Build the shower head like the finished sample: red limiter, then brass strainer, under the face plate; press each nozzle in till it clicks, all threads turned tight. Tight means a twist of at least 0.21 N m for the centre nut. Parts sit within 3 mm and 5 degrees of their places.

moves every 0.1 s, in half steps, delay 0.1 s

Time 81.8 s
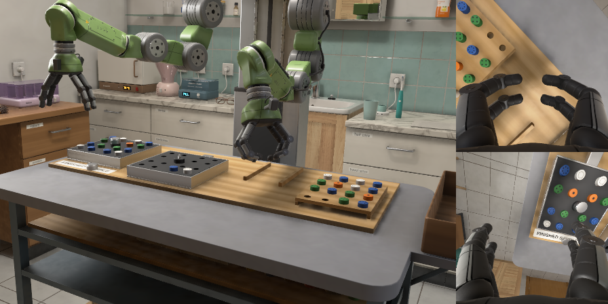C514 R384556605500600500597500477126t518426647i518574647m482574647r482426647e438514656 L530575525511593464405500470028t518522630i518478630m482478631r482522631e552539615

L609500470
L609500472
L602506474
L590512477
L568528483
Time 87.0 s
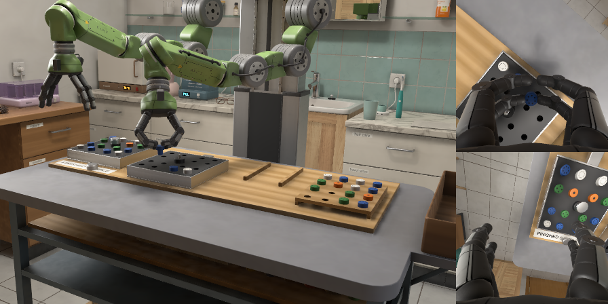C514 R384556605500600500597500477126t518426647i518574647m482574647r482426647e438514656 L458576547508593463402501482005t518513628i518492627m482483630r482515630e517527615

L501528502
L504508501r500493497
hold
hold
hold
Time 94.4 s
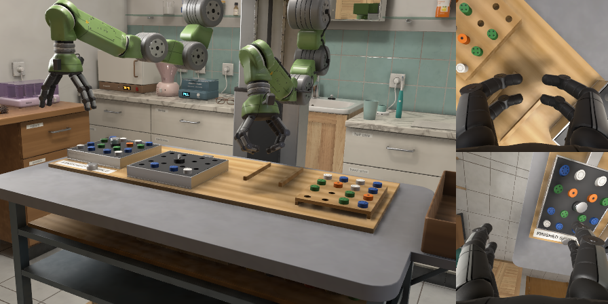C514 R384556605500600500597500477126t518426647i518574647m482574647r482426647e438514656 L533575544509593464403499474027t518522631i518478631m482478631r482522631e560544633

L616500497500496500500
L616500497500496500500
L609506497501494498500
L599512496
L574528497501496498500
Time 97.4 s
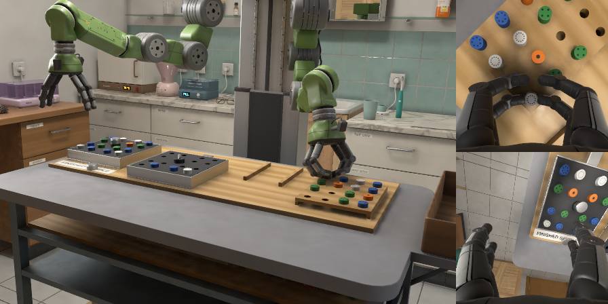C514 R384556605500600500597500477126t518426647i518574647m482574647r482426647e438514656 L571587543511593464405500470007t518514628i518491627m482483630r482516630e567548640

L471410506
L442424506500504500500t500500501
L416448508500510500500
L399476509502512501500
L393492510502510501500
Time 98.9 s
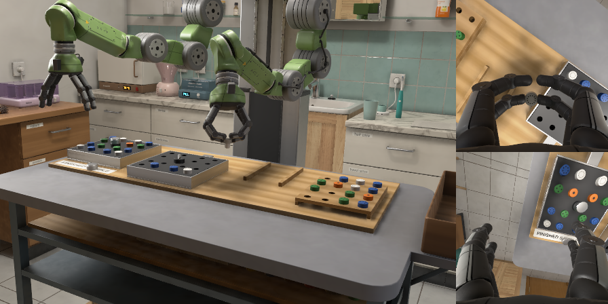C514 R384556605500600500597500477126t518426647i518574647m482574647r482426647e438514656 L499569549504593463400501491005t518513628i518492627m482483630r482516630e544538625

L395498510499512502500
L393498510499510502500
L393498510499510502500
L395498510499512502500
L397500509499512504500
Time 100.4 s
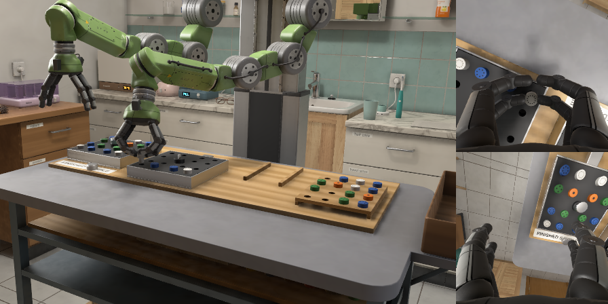C514 R384556605500600500597500477126t518426647i518574647m482574647r482426647e438514656 L447581553497592462400500508005t518513628i518492627m482483630r482516630e514529617

hold
hold
L506498500
hold
L504498501
hold
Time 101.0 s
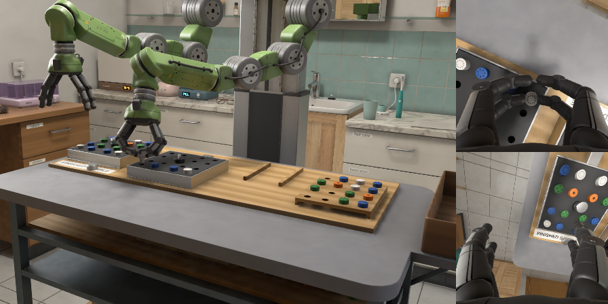C514 R384556605500600500597500477126t518426647i518574647m482574647r482426647e438514656 L447581553497593462400500508005t518513628i518492627m482483630r482516630e515529617

hold
L502502501
L502506501
L504506501
L504504501
L504504501t500502500i500496501m500505498r500496498
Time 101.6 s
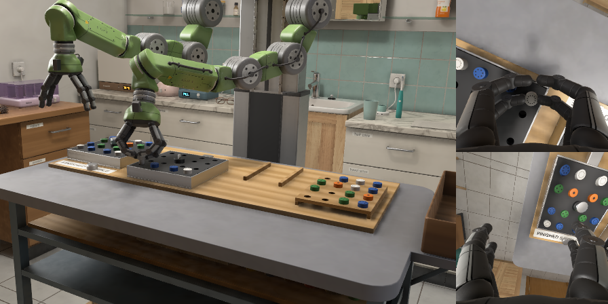C514 R384556605500600500597500477126t518426647i518574647m482574647r482426647e438514656 L447583553497593462400500508005t518513628i518492627m482483630r482516630e515530617

Lt500505502i500491503m500499500r500502500
L502500501t500507502i500487504m500496501r500505501
Lt500506502m500495501r500505501
Lr500505500
Lm500498500r500502500
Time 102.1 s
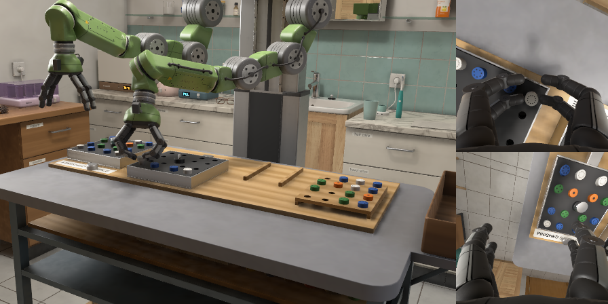C514 R384556605500600500597500477126t518426647i518574647m482574647r482426647e438514656 L447583552497593462400500508025t518521631i518480631m482479631r482521631e515530617

L504498501
Li500499500
L504496501t500495500i500503500m500503500r500497500
L504484501t500494500i500505500m500505500r500495500
L502472501i500505500m500505500r500495500
L502476501t500497500i500505500m500505500r500495500
Lt500498500i500505500m500505500r500495500
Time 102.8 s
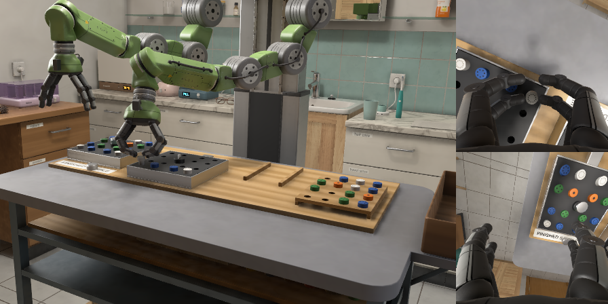C514 R384556605500600500597500477126t518426647i518574647m482574647r482426647e438514656 L447580552497592462400500508016t518516631i518483631m482483631r482517631e514529617

L504498501t500498500i500505500m500505500r500495500
L504500501t500497500i500505500m500505500r500495500
L504512501t500496500m500504500r500496500
L504524501t500496500
L506528500t500497497i500507496m500507496r500494496
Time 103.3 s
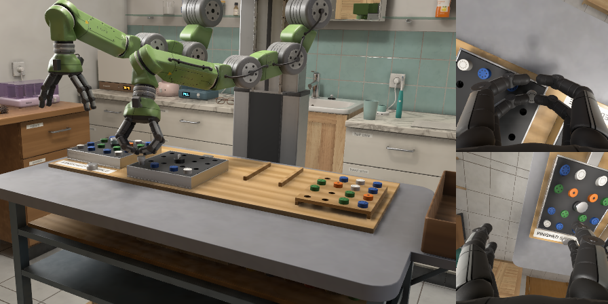C514 R384556605500600500597500477126t518426647i518574647m482574647r482426647e438514656 L447581552497592462400500508005t518511631i518490631m482490630r482510630e515529617

L508534500t500492494i500514492m500513493r500487493
L507536498t500499500i500499500m500498502r500502502
L509540497t500501502i500495503r500504505
L509538497m500494506r500506506
Lm500494507r500507507
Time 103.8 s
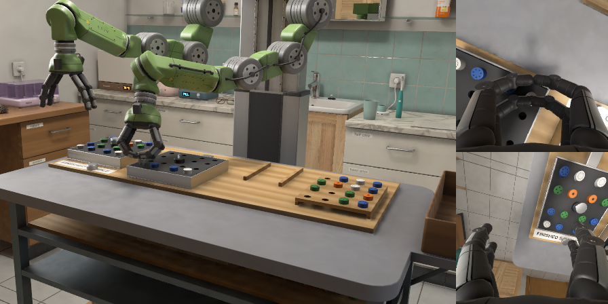C514 R385555606500600500597500477126t518426647i518574647m482574647r482426647e438514656 L447584552496592462400499508001t518509630i518492630m482494625r482506625e515530616

L509538497501500498500m500492508r500508508
Lm500492509r500510509
Lm500490510r500511510
Lm500489511r500512511
L510538495m500488512r500514512
L509540492m500487513r500515513
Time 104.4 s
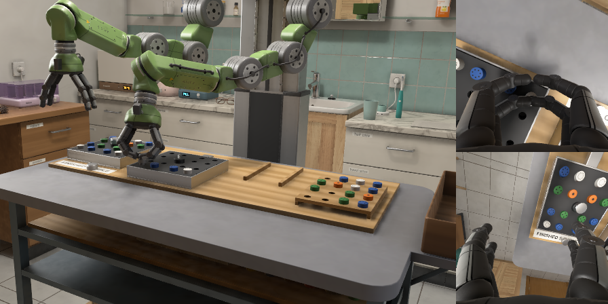C514 R385555606500600500597500477126t518426647i518574647m482574647r482426647e438514656 L447584552495593463400498509002t518509630i518491631m482494626r482506626e515530616

Lm500486513r500516513
Lm500485513r500517513
Lm500484513r500519513
Lm500483513r500520513
Lr500520513
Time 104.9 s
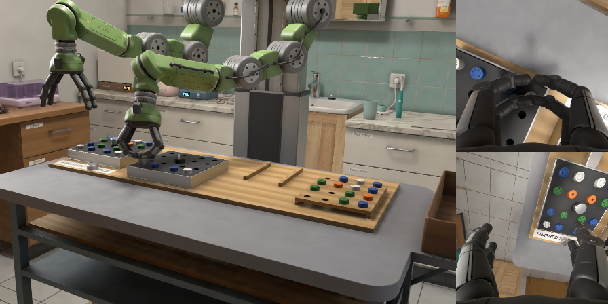C514 R385555606500600500597500477126t518426647i518574647m482574647r482426647e438514656 L447583553495593464400498509002t518509630i518491631m482493629r482508629e514529616

L511546491m500483512
L512548489m500482512
L512550489
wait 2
L514552488m500481512r500519512
L517554486
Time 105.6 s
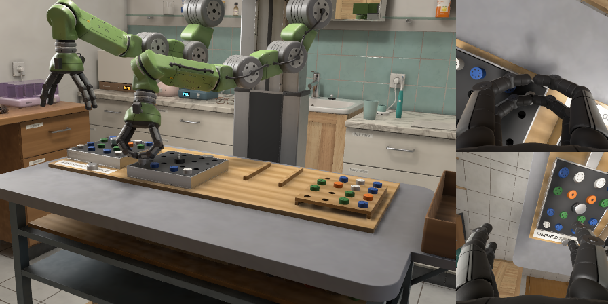C514 R385555606500600500597500477126t518426647i518574647m482574647r482426647e438514656 L447583553495593464400498509002t518509630i518491631m482493629r482508629e514529616

L519556485
Lm500480513
L517556486r500519512
hold
Lm500482511
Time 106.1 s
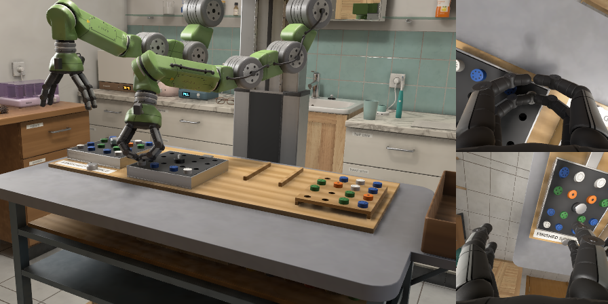C514 R385555606500600500597500477126t518426647i518574647m482574647r482426647e438514656 L447584551495593463400498509002t518509630i518491631m482491631r482511631e515530615

L514550496r500515510
L508532500r500514510
L504506507
L506468508
L517434505t500502500i500498500m500483506r500514506
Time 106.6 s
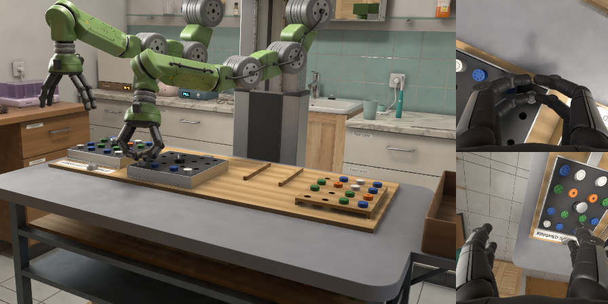C514 R384556605500600500597500477126t518426647i518574647m482574647r482426647e438514656 L447582552496593464400499508003t518509630i518491631m482486636r482517637e514529616

L550430500496496501500t500508500i500492500m500494497r500501495
L589460497498492499500t500513501i500488500m500500491r500499491
L611486492500490500500t500510500m500503492r500498492
L612496488500490500500m500503495
L611500485501490498500r500500498
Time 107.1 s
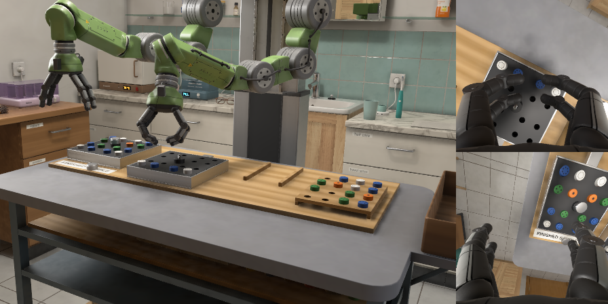C514 R385555605500600500597500477126t518426647i518574647m482574647r482426647e438514656 L465572551498593463400499503026t518521631i518480631m482477632r482522632e525533619

L610500487501490498500m500501499
L612500488499490498500
L612500490499490498500
L612498488501490498500
L612498488501490498500
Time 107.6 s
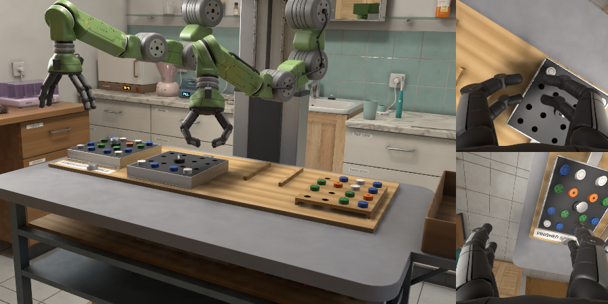C514 R384556605500600500597500477126t518426647i518574647m482574647r482426647e438514656 L496572547502593462400499494028t518522630i518478631m482478631r482522630e545540625

L612500488500490500500
L612500488500490500500
L612500488501490498500
L610500487501490498500
L610500489501490498500
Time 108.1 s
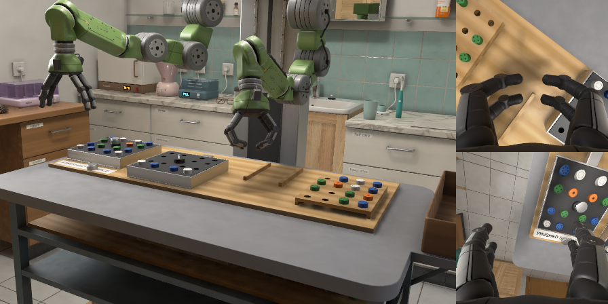C514 R384556605500600500597500477126t518426647i518574647m482574647r482426647e438514656 L525572544505593463401499486028t518522630i518478631m482478631r482522630e557543630

L610498489499490498500
L610500489499490498500
L610500489500490500500
L610500489500490500500
L608500489501490498500
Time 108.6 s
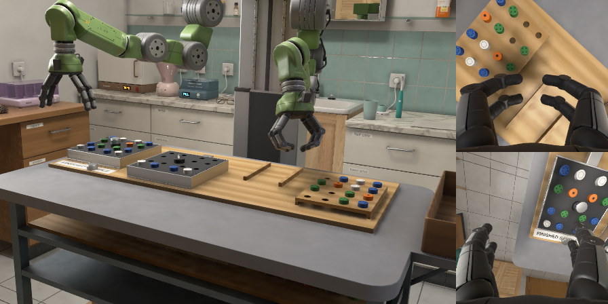C514 R384556605500600500597500477126t518426647i518574647m482574647r482426647e438514656 L554572541507593463403499477028t518522630i518478631m482478631r482522630e564544634

L606502488501490498500
L602504489499488498500
L586518492
L564532496500496500500
L540548498500498500500
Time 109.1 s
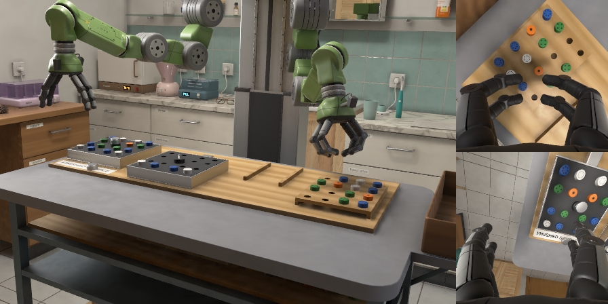C514 R385556605500600500597500477126t518426647i518574647m482574647r482426647e438514656 L578576539510593464404499471028t518522630i518478631m482478631r482522630e568545633

L523556499
L510556501
L504548501
L499530502
hold
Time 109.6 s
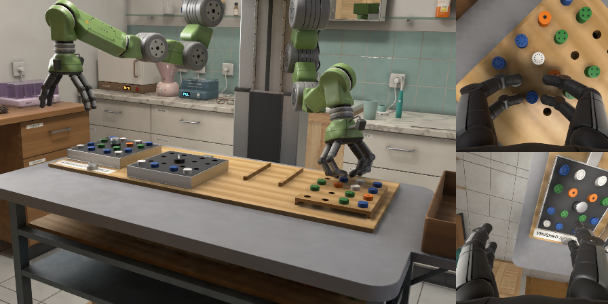C514 R385556605500600500597500477126t518426647i518574647m482574647r482426647e438514656 L581589538511593464405500470028t518522630i518478631m482478631r482522630e569549635

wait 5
L499500502
hold
hold
hold
L501502502t500495500i500505500m500505500r500495500
L501506502
L502506501i500505500m500505500r500495500
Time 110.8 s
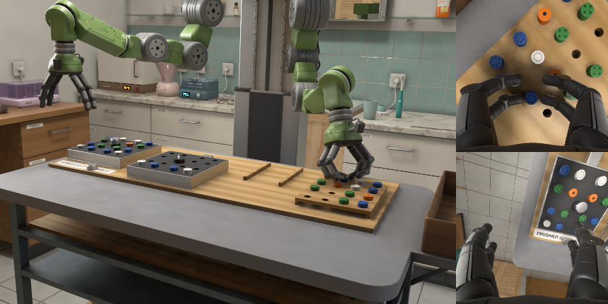C514 R385556605500600500597500477126t518426647i518574647m482574647r482426647e438514656 L581590538511593464405500470023t518520630i518480631m482480631r482520630e568550636

Lt500497500i500504500m500500501r500495500
Li500503500m500499500
L499504502t500497500m500499500r500501500
Lt500501499i500502499m500503499r500498499
L501500502t500500498i500505497m500507498r500495498
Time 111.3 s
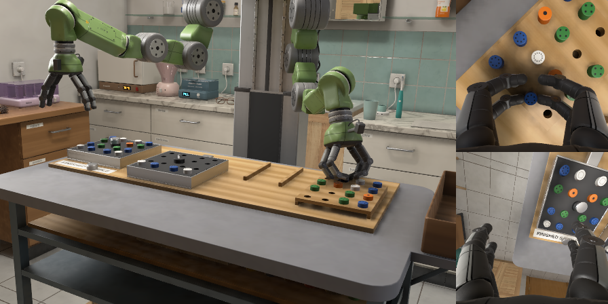C514 R384556605500600500597500477126t518426647i518574647m482574647r482426647e438514656 L581590538511593464405500470013t518515630i518486631m482481630r482516630e568550636

L501478502t500498498i500507496m500510497r500492497
L498450501
L480424502
L458418506r500492496
L431438508
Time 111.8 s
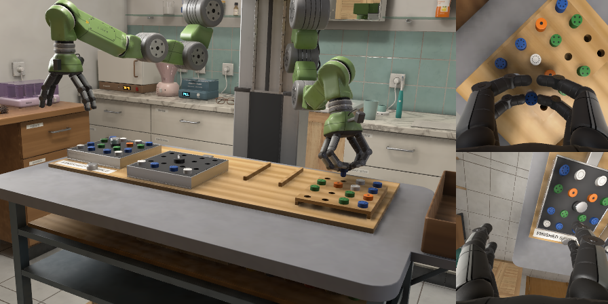C514 R385556605500600500597500477126t518426647i518574647m482574647r482426647e438514656 L578579539511593464405499470005t518513628i518492627m482483630r482516630e568546634

L407466510
L395488510
L391496509
L391500509
L393498510
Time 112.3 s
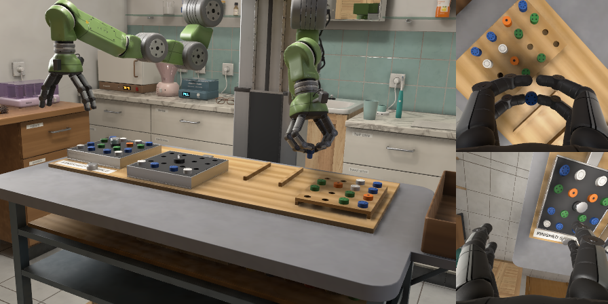C514 R384556605500600500597500477126t518426647i518574647m482574647r482426647e438514656 L552572540512593464405500470005t518513628i518493627m482483630r482515630e562544632

L395498510
L392498511
L392500511
L393500510
L393498510
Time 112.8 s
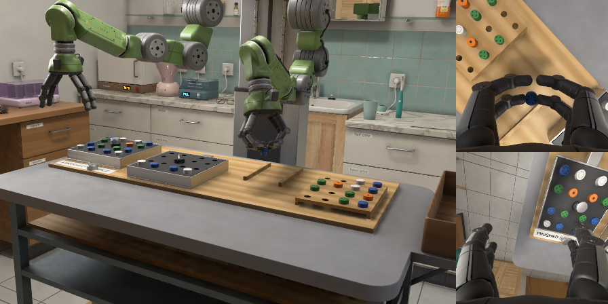C514 R384556605500600500597500477126t518426647i518574647m482574647r482426647e438514656 L523572543512593464405500470005t518513628i518493627m482483630r482515630e552542626

L393498510
L394498512
L397500511
L405514509
L420528507
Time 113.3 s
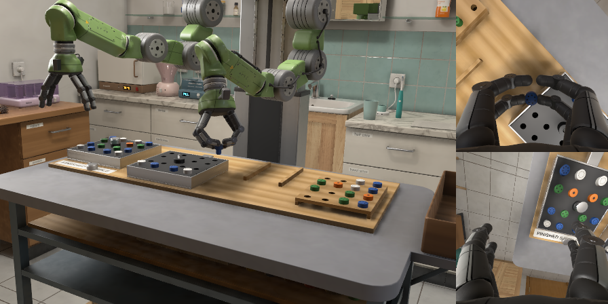C514 R384556605500600500597500477126t518426647i518574647m482574647r482426647e438514656 L495573545512593464405500470004t518513628i518493627m482483630r482515630e537537620

L453540505
L485544502
L502530501
hold
L504500501
